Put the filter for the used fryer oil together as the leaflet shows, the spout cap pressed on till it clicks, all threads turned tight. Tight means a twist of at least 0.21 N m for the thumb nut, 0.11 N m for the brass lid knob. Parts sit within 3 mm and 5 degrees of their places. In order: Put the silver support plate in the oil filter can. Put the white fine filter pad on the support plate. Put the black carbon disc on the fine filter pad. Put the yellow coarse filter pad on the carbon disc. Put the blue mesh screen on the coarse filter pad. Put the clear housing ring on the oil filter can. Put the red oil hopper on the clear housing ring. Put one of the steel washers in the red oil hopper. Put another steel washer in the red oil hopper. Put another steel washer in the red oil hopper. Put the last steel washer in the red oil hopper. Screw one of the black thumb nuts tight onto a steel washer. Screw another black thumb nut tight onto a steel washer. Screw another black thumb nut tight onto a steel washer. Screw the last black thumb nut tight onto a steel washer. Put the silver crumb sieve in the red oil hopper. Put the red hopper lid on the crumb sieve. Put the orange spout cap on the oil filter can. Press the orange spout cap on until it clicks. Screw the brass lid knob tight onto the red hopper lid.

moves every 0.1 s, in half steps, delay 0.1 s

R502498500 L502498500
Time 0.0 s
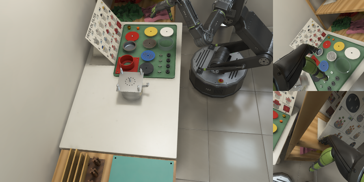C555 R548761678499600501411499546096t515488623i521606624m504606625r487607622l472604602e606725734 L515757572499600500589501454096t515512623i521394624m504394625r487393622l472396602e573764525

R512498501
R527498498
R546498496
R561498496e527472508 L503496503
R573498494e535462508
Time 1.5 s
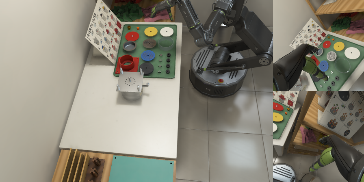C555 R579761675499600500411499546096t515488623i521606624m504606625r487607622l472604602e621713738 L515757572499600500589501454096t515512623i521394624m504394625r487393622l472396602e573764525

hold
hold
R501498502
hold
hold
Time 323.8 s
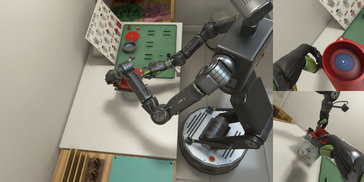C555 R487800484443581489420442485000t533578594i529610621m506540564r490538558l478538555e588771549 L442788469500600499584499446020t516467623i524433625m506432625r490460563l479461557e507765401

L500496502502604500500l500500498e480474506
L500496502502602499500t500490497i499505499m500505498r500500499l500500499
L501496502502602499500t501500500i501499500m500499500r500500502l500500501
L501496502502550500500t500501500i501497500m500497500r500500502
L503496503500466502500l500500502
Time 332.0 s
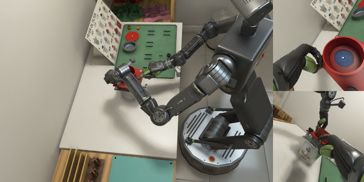C555 R487800484443581489420442485000t533578594i529610621m506540564r490538558l478538555e588771549 L441788469500600501577500437019t516468623i523434625m505434624r490457556l478458551e506762398

L504498501500540500500
L504498501500530500500
L504498501500520500500
L504498501500512500500
hold
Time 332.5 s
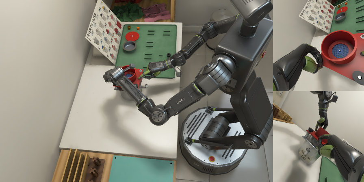C555 R487800484443581489420442485000t533578594i529610621m506540564r490538558l478538555e588771549 L441788469500600500555500416019t517467623i523433625m505434624r490457556l478458551e505760398

Ri499491502
hold
L503498503500502500500t496477491m501510496
L504498501500514500500
Ri499490503 L504498501500528500500
L504498501500538500500
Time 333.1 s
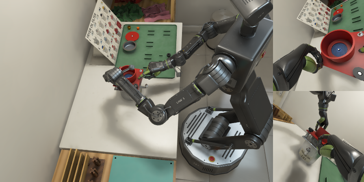C555 R487800484443581489420442485000t533578594i529610621m506540564r490538558l478538555e588771549 L441788469500600500548500412019t517467623i523433625m506434624r490457556l478458551e504760398

Ri499489503 L504498501500544500500
L504498501500544500500
Ri499489504 L506498501500542500500
Ri499489504 L506496501500532500500t494477490
L506496501500522500500
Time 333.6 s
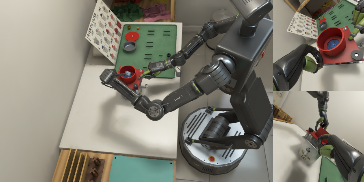C555 R487800484443581489420442485000t533578594i529609621m506540564r490538558l478538555e588771549 L440788469500600500513501401018t518467623i523433625m506435624r490457556l478458551e501757403

Ri499491503 L506496499500512500500
hold
L506498499t493477490i499515495
hold
Lt496483494i499511497m500508497
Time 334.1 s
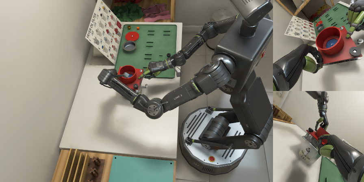C555 R487800484442581489420441485000t533578594i529609622m506540564r490538558l478538555e588771549 L440788469499600501506501400018t518467623i524433625m505435624r490457556l478458551e500756404

Ri499492503 Lt498494498i499504499m500503499
L506498499498498500500t500501500i499499500m500499500
L506498501498492500500t500503500i499497500m501497500
Ri499492502 L506498501500482500500i500498500
Ri499493502 L504498499500454500500t499501500
L502498499498422500500i500501500
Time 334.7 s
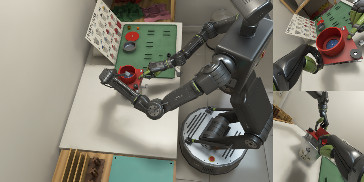C555 R487800484442581489420441485000t533578594i529609622m506540564r490538558l478538555e588771549 L441788469500600500513500401024t518470623i523431625m505431624r490457556l478458551e501757403

Ri499492502 L502498499498408500500i500501500
L502498500500406500500
L501496502500406502500e513528513
L501496502500406502500m499502500
L501498502500406500500
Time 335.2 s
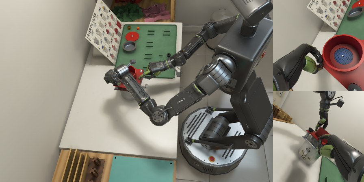C555 R487800484443581489420442485000t533578594i529610621m506540564r490538558l478538555e588771549 L441788469500600500580500441025t518470623i523430626m506431624r490457556l478458551e506762398

L500496502500412500500i500502500
Ri499492503 L500496502500444502500
L502496500i500501500m501501500
hold
hold
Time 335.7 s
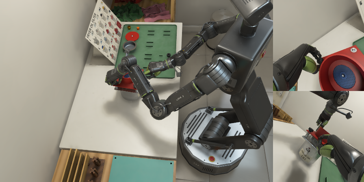C555 R487800484443581489420442485000t533578594i529610621m506540564r490538558l478538555e588771549 L441788470500600501600500497024t517471624i523432626m505432624r490457556l478458551e506767408

Lt501498499m500501500
Li499500500
Lt501498499
L501498504
L501498506t498503501i501501500m501503501r500502510l501503509
L501498504500498500500t498504501
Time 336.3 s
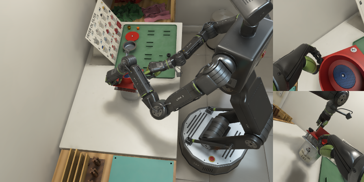C555 R487800484443581489420442485000t533578594i528610621m506540564r490538558l478538555e588771549 L441788470500600500600500496024t517471623i523431626m506434624r490458556l478458551e506767409

Lt498503501m500499501
Ri500492503 L501498502t499493499i500505499m500502499r500500502l500500501
L503498503500504500500t500486496i499508498m500505497r500500497l501500497
L504496501500514500500t502480494i499510497m500508496
L502496500500526500500t502485496i499506498m500507497
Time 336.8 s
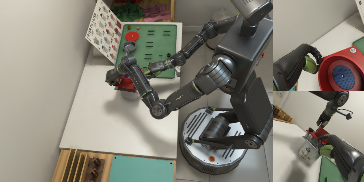C555 R487800484443581489420441485000t533578594i529610622m506540564r490538558l478538555e588771549 L441789470500600500600500495021t515471623i524435625m506435625r490460564l479461558e506767409

Ri499493502 L502496500500534500500t501484495i499508498m500508497r500500497l501500497
L502496500500540500500t500482495m500509497
L502496500500540500500t499480493i499510497m500509496r500500497
L504496501502538500500t498477492i498512496m500510496r500500497l500500498
L503496503502528500500t496476491i498513496m500510496
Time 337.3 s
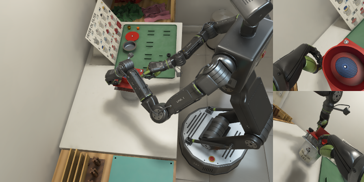C555 R487800484443581489420441485000t533578594i529610621m506540564r490538558l478538555e588771549 L441788470500600500594500466019t520469624i524435625m506436624r490460560l480461554e506765403

Ri500492502 L503496503500518500500t494477491l500499498
L503496503500510500500t493477491r499499498
hold
L504496501500502500500t492479492i499512496l500499499
hold
Ri499492503 L504496501500502500500t490480492m500509496r500498499
L504496501500510500500l500499500
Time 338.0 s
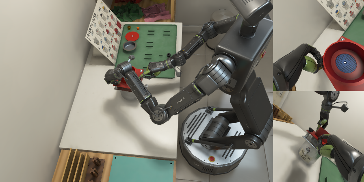C555 R487800484443581489420442485000t533578594i529610621m506540564r490538558l478538555e588771549 L440788470500600500588500452019t521469624i523435625m506436624r490459557l479459551e506764401

L504496501500520500500
L504496499500526500500t489480492i500511496l500499500
L504496499500528500500
L504496501500528500500t487480492i500512496
L504496499500526500500
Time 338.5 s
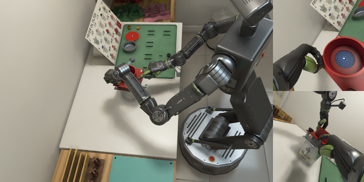C555 R487800484443581489420442485000t533578594i529610621m506540564r490538558l478538555e588771549 L441788470500600500579500438018t521468623i524434625m506436624r490457556l478458551e506762399

Ri498492503 L503496497500520500500t487479491i498510497m500511496
L502496499500514500500
L500496498500508500500
hold
hold
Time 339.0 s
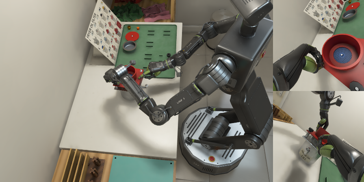C555 R487800484443581489420442485000t533578594i529610621m506540564r490538558l478538555e588771549 L441788471500600501568500427017t521468623i524436624m505435625r490457556l478458551e505761398

Lt494486495i499508498m501509496
L503496497500498500500t496495499i500503500m500503499
L503496497500488500500t500501500i500499500m500499500
R503502503i499491502 L502494499498482500500t499503500i500497500m500497500
R507496504 L502486499498488500500
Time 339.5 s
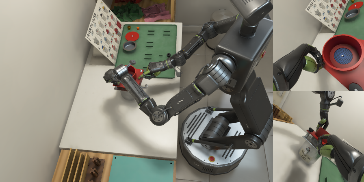C555 R487800484443581489420442484000t533578594i529610621m506540564r490538558l478538555e588771549 L441788470500600501571501430019t522468623i524434625m505435625r490457556l478458551e505762398

R509488504 L502478499
R509482504i499493502 L502474500
R510482502i499494502 L504476501i499501499
R506488501i500501500 L504486501t497503501i500501500r500500503l501502502
Ri501507498 Lt496504501m501499501r500501504l500501503
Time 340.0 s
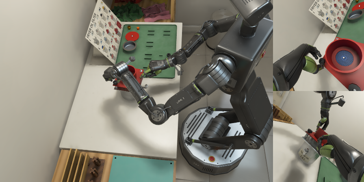C555 R489797484444582489420443484000t533578594i527601624m506540564r490538558l478538555e588770551 L441783470500600500575500434023t521471623i524432624m505432625r490457556l478458551e504760398

R502496500i501508498 Lt495504501i500499501r500502507l501502506
Ri501506498 Lr500501504l500501505
Lr500499504l500501502
Lt499501500r500500502l500500502
R506490501 L504488501r500500502
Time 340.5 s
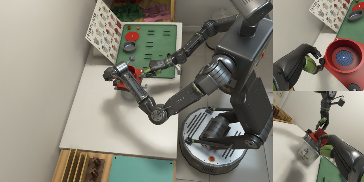C555 R489797484444582489420443484000t533578594i529610621m506540564r490538558l478538555e588769551 L441783470500600500575500434028t516475624i524431625m506431626r490458563l478461557e504760399

R510476500 L502476500
R522462495 L502460500r500501501l501500501
R537452482 L502450500r500501501
R546454470e495492505 L504450499l500500501
R550464460e493498494 L504460499r500500501
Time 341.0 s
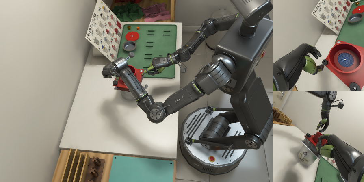C555 R494788482443582489420442485000t533578594i529610621m506540564r490538558l478538555e588768553 L441775470500600500575500434029t515475624i524431625m506431626r490460565l479461559e502758399

R544476461e495506487 L502474500
R534486469e497508487 L502488500
R521494482
R510496494
hold
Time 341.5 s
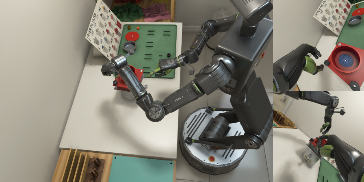C555 R503784474444582489420443485000t533578594i529610621m506540564r490538558l478538555e587769551 L441771470500600500575500434029t515475624i524431625m506431626r490460566l478461559e501755400

hold
hold
B499503504
B496511516
B491523532
B486535547
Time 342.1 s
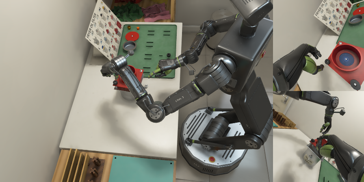C555 R502784471444582488420442483000t533578594i529610621m506540564r490538558l478538555e584769549 L440771466500600500576500435029t515475624i524431625m506431626r490460566l478461559e501755396

B483544557
B481548563
B480549565
B481545561
B484539553
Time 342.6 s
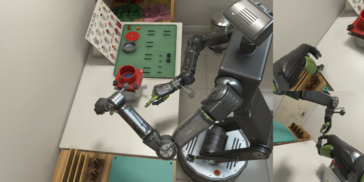C555 R497784422448582477425443466000t533578594i529610621m506540564r490538558l478538555e561769517 L438771404500600501588500453029t515475624i524431625m506431626r490460566l478461559e513755350

B488529539
B493518525
hold
hold
hold
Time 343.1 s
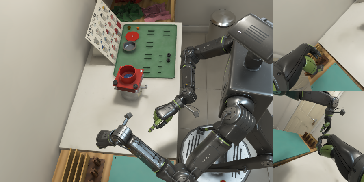C555 R500784394451582470430443457000t533578594i529610621m506540564r490538558l478538555e551769497 L443771368500600501593500465029t515475624i524431625m506431626r490460566l478461559e524756325

hold
hold
hold
hold
hold
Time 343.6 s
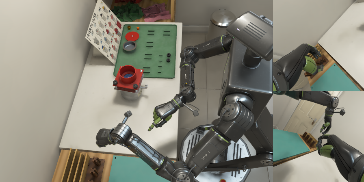C555 R500784395451582470430443457000t533578594i529610621m506540564r490538558l478538555e551769497 L443771369500600500593500464029t515475624i524431625m506431626r490460566l478461559e524755325

hold
hold
Rt500500501
Rt499491511i499499501m500498506
Rt495463528i497498502m500502528r500500501
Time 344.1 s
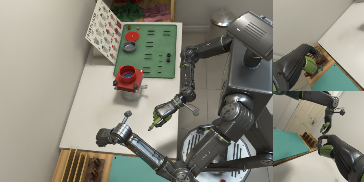C555 R500784395451582470430443457000t533578594i529610621m506540564r490538558l478538555e551769497 L443771370500600500593500464029t515475624i524431625m506431626r490460566l478461559e524755325

Rt490435531i496496503m500527554r500501503l501500502
Rt487425518i496497502m500559552r500502506l501501503
Rt486445504m501557532
Rt491469496m501537508l501500502
Rt495486497m501519500
